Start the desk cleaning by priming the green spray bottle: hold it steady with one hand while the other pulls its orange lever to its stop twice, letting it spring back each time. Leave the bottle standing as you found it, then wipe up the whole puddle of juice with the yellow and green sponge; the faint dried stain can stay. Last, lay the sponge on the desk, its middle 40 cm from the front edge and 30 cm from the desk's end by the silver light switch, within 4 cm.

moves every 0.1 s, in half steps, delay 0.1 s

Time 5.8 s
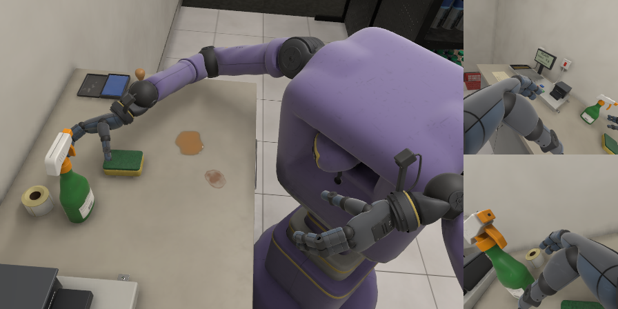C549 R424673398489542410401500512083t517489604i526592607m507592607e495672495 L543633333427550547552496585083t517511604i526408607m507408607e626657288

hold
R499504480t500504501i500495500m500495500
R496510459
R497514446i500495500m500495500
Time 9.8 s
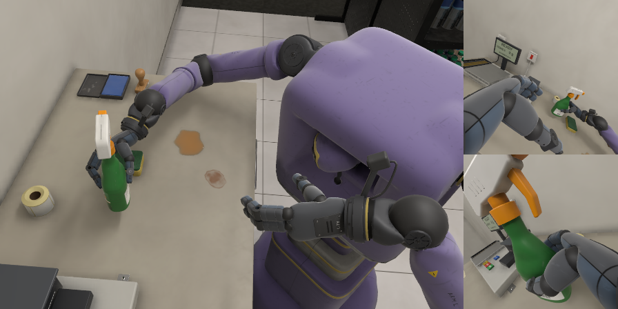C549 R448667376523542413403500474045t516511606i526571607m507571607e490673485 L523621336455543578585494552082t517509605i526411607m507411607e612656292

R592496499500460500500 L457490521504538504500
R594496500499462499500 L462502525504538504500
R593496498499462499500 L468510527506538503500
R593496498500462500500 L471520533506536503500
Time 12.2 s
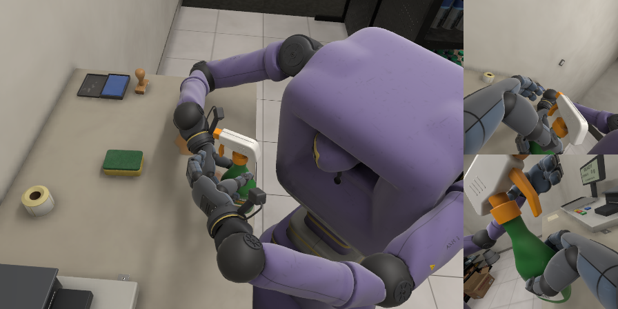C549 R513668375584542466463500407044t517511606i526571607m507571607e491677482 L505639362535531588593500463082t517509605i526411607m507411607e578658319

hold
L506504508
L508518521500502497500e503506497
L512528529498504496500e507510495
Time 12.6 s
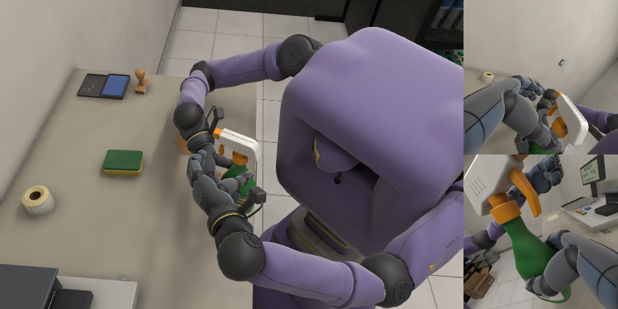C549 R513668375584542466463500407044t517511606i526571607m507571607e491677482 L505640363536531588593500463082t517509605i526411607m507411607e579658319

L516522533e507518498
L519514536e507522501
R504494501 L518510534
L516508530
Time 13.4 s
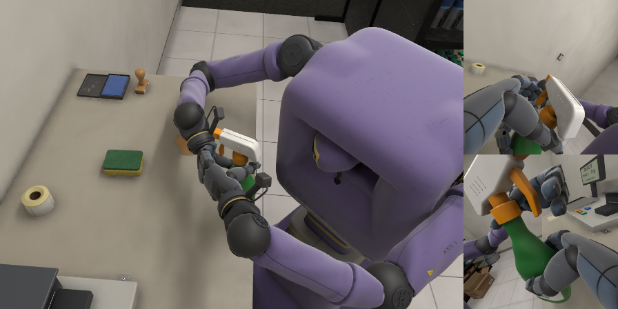C549 R513668375584542466463500407044t517511606i526571607m507571607e491677482 L510647375538531587592498461082t517509605i526411607m507411607e582665318

hold
hold
Lt500488501i500510500m500510500
Lt500486501i500511500m500511500
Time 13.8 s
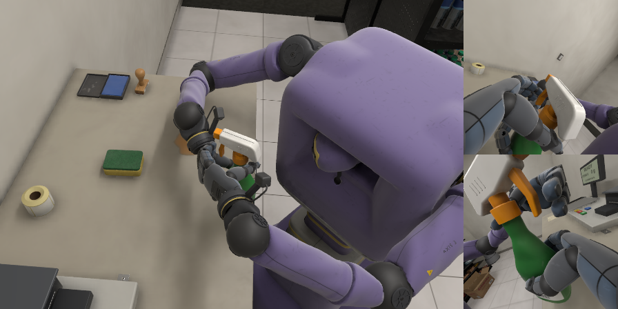C549 R513668375584542466463500407044t517511606i526571607m507571607e491677482 L510647376538531587592498461081t517508605i526411607m507411607e582666318

Li500511499m500511499
Lt500491499i500511499m500511499
Lt500505500i500499500m500512500
Lm500512500
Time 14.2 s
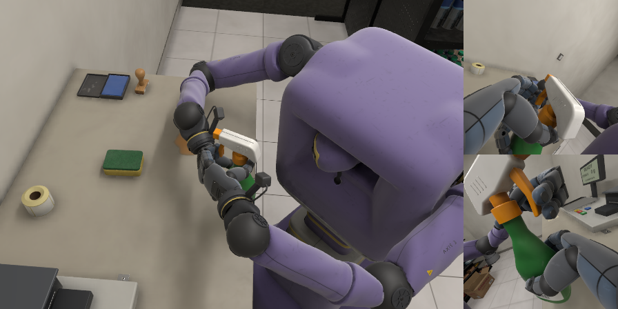C549 R513668375584542466463500407044t517511606i526571607m507571607e491677482 L510647376538531587592498461059t517497606i526423606m507423606e582665318

Lt500503500m500512500
Lm500512500
Lt500501500m500512500
hold
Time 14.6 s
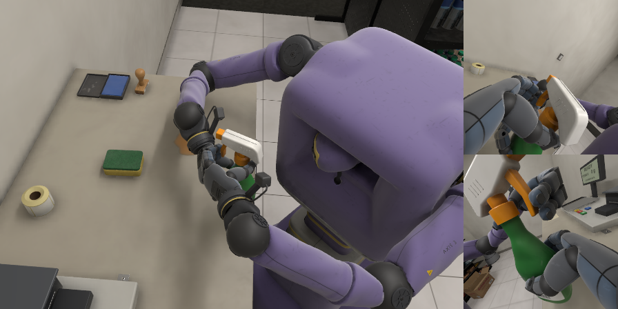C549 R513668375584542466463500407045t517511606i526571607m507571607e491677482 L510647376538531588592498461060t517502605i526427607m507427607e582665318

Lt500499500i500497499m500509499
Lt501488501i500506499m500503499
Lt501477501i500513497m500507499
Lt501469499i500519495m500510498
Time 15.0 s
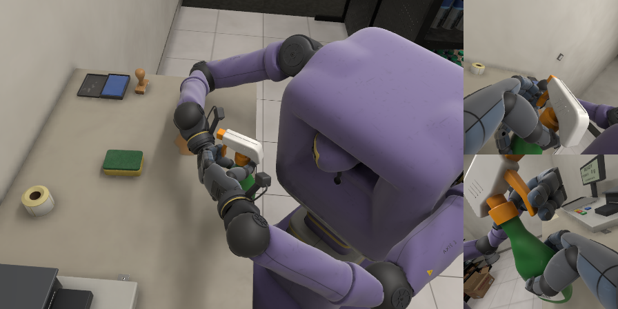C549 R513668375584542466463500407044t517511606i526571607m507571607e491677482 L510647376538531587592498461058t517502606i526428607m507428607e582665318

hold
Lt500472497i500519495m500510498
Lt501475496i500518495m500509498
Lt502476496i500518495
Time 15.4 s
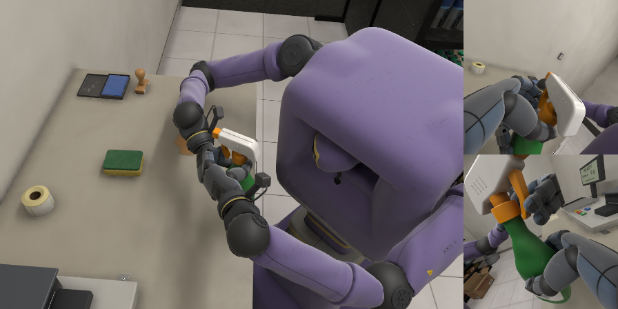C549 R513668375584542466463500407044t517511606i526571607m507571607e491676482 L510647376538531587592497461042t516492606i526434606m507434606e582666318

hold
L503494500501500501500t501486499i500509498m500504499
Lt500498500i500501500m500499500
Lt500502500i500497500m500497500
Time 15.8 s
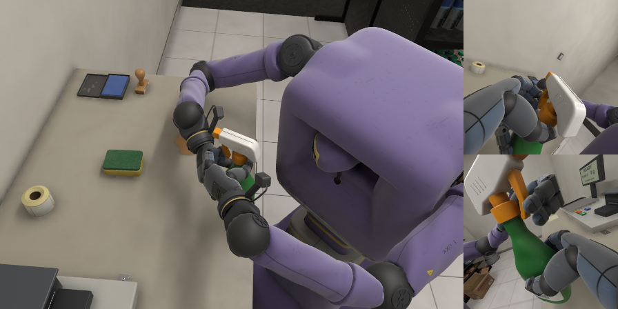C549 R513668375584542466462500407044t518511606i526571607m507571607e491676482 L510647376538530587592497461042t516493606i526435606m507435606e582666318

Lt501503501i500496500m500496500
Lt502505501i500488500m500489500
L506496500t504506500i500487500m500490500
Lt504506499i500487499m500492500
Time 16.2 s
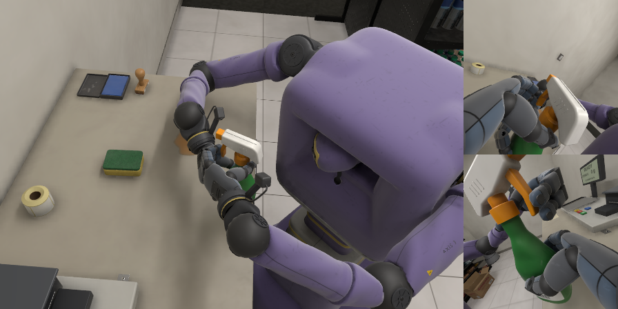C549 R514668375584542466463500407044t517511606i526571607m507571607e491677482 L510647376538530588592498461061t514502606i526425606m507425606e582666318

Lt502502499i500493500
Lt500497500i500499500
hold
hold
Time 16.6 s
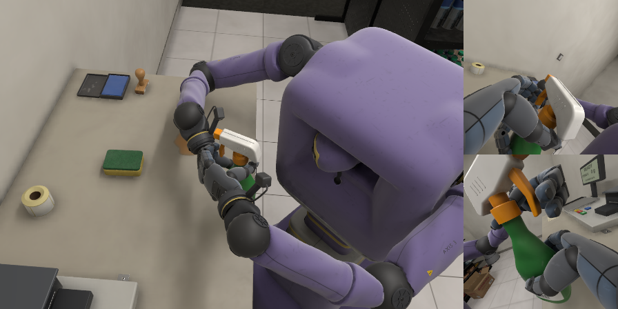C549 R513668375584542466463500407044t517511606i526571607m507571607e491677482 L510647376538530588592498461070t517503606i526418606m507418606e582666318

hold
Lt500496500i500505500m500505500
Lt500489500i500513500m500513500
hold
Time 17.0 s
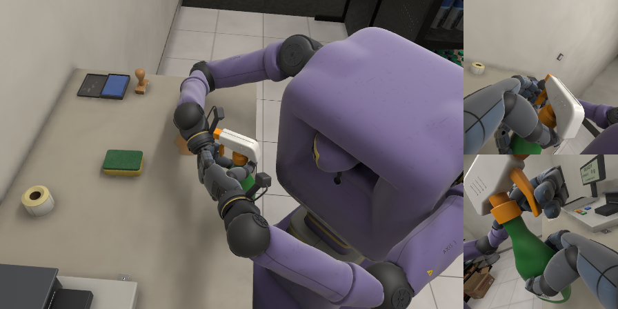C549 R513668375584542466463500407044t517511606i526571607m507571607e491677482 L510647376538530588592498461064t517500606i526421606m507421606e582666318

Lt500499500i500504500m500512500
Lt500502500i500497500m500512500
Lm500512500
Li500496500m500512500
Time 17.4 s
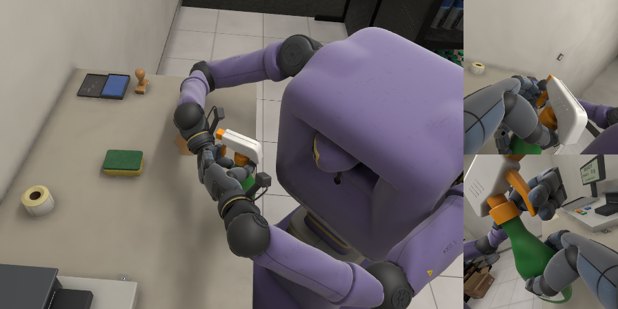C549 R514668375584542466463500407044t517511606i526571607m507571607e491677482 L510647376538530588592498461059t516502605i526427607m507427607e582666318

Lt500494501i500503500m500501500
Lt501482501i500509498m500505499
Lt502471499i500516496m500509498
Lt502469498i500520495m500511498
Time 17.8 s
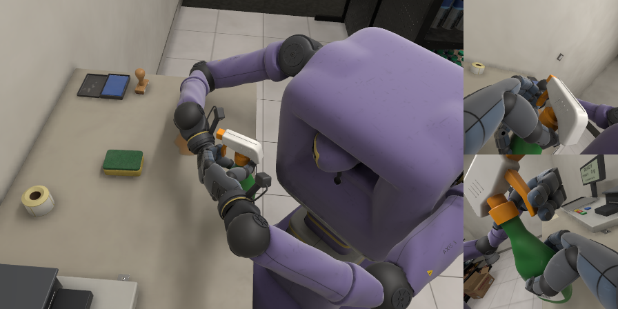C549 R513668375584542466463500407044t517511606i526571607m507571607e491677482 L510647376538530588592498461056t517500606i526428607m507428607e582666318

Lt501471497i500520495m500510498
Lt499473496i500519495m500510498
Lt501475495i500520494m500510498
Lt502475495
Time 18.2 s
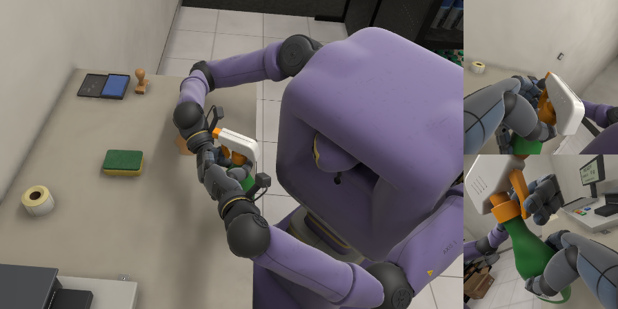C549 R513668375584542466462500407044t518511606i526571607m507571607e491676482 L510647376538530587592497461042t516491606i526434606m507434606e582666318

Lt502479497i500515496m500508499
Lt501492500i500505499m500502500
Lt500500501i500498500m500498500
Lt500502500i500496500m500496500
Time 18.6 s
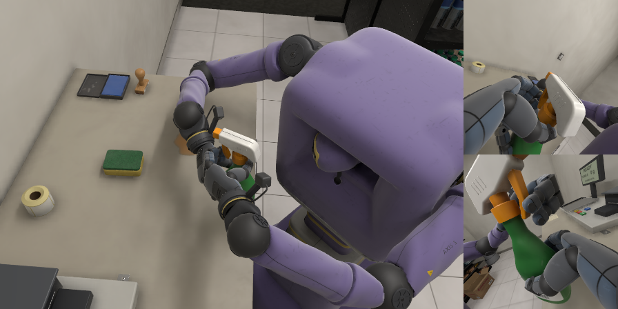C549 R513668375584542466462500407045t518511606i526571607m507571607e491676482 L510647376538530588592497461044t516493606i526434606m507434606e582666318

Lt501502501i500496500m500496500
Lt503508500i500484500m500486500
Lt505509499i500483499
Lt505510498i500483499m500490500
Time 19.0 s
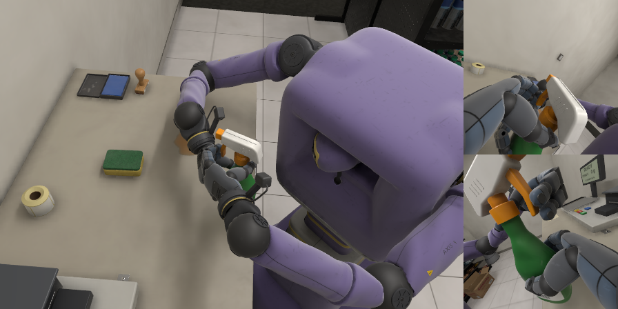C549 R514668375584542466463500407045t517511606i526571607m507571607e491677482 L510647376538530588592498461065t515502606i526422607m507422607e582666318

Lt501502500i500494500
Lt499498500i500499500
Lt499496501i500502500
hold
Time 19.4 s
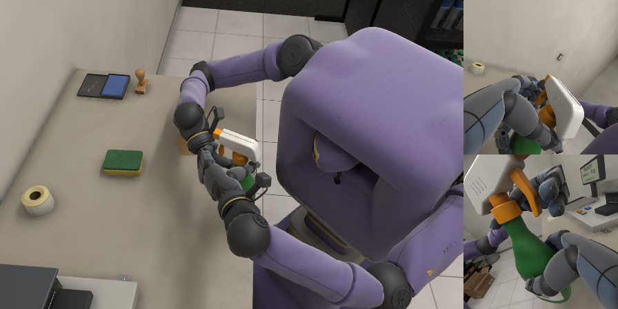C549 R513668375584542466463500407044t517511606i526571607m507571607e491677482 L510647376538530588592498461077t517506605i526414607m507414607e582666318

hold
L493488475
L483478447
L486466431
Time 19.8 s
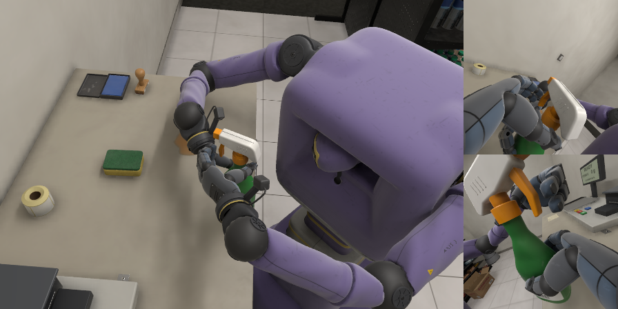C549 R513668375584542466463500407044t517511606i526571607m507571607e491677482 L508645372538530588592498461074t517505606i526415606m507415607e581664318

R499496501 L500456428
R477494501500510500500 L526442429
R452494503500522500500 L549432434
R431494505499530501500 L557428439
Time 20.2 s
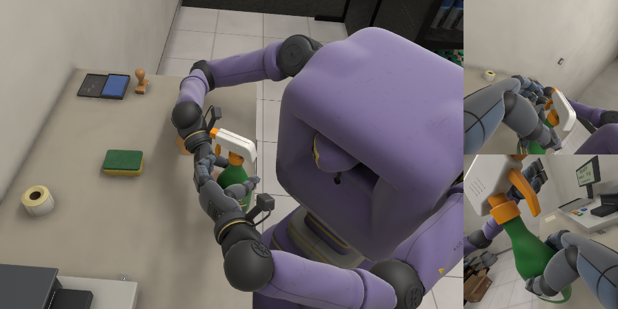C549 R510668375582542462458500409045t517511606i526571607m507571607e491676483 L510636356538530588592498461074t517505606i526415607m507415607e581656315

R418494505500534503500 L558430442
R412494505500538500500 L551440449e526468467
R412494505500538500500 L544448456
R412494505500538500500 L534460468
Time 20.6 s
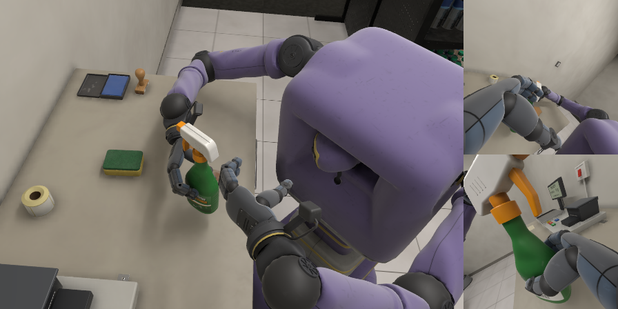C549 R491668375570542442436500423044t517511606i526571607m507571607e491672489 L520622344537530588592497462074t517505606i526415607m507415607e587650306

R412494505499538501500 L524472479
R412494505500538503500 L515486489
R414494503501538501500
R415492502500538500500
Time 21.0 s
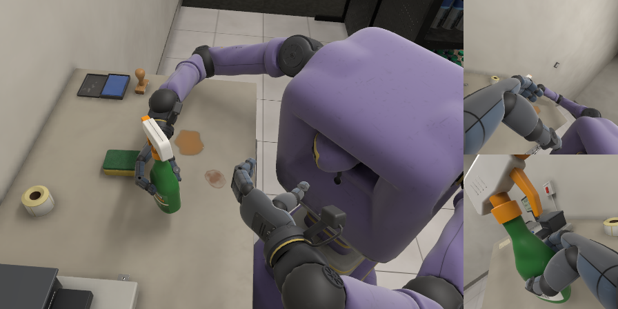C549 R470668375550542425417500445044t517511606i526571607m507571607e491669491 L524617340538530588592497461074t517505606i526415607m507415607e590647304

R415492502499538501500
R417492503500538503500
R415492502501538501500
R415492502500538500500
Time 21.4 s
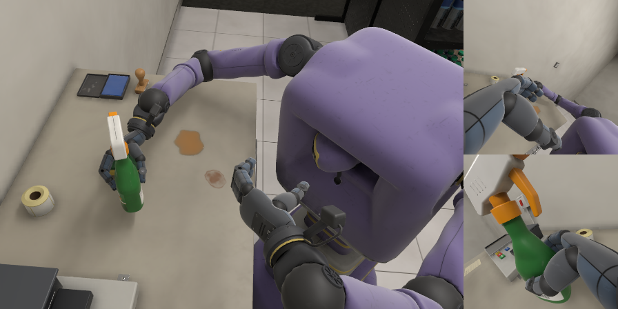C549 R450668376527542414405500470044t517511606i526571607m507571607e490671488 L524617340538530588592497461074t517505606i526415607m507415607e590647304

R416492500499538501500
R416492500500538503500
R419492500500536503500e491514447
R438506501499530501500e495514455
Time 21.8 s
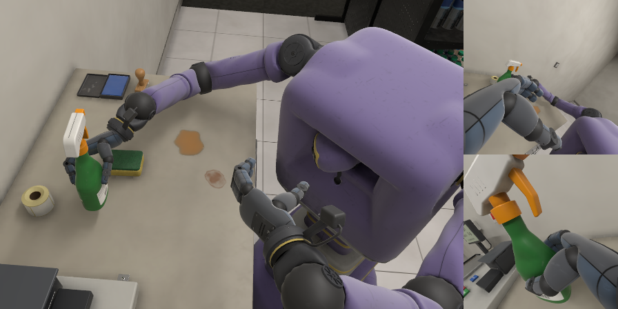C549 R430667376502542409400500498044t517511606i526571607m507571607e489675479 L524617340538530588592497461074t517505606i526415607m507415607e590647304

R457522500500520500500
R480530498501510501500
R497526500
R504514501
